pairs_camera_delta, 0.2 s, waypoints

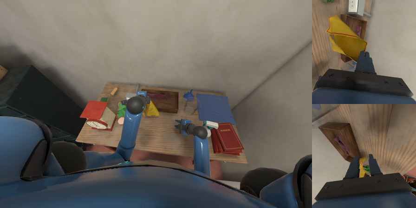R 157 144 769, -36 -5 93, -10 99 2, 30. L -68 -44 660, 9 -23 97, 8 -97 -23, 2. Base. Camera 879, 0 -56 -83

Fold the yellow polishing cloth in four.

R: position x=+0 y=+0 z=+0 | L: position x=+0 y=+0 z=+0 rotation rx=+0.1 ry=+0.0 rz=+0.0 grip=-2
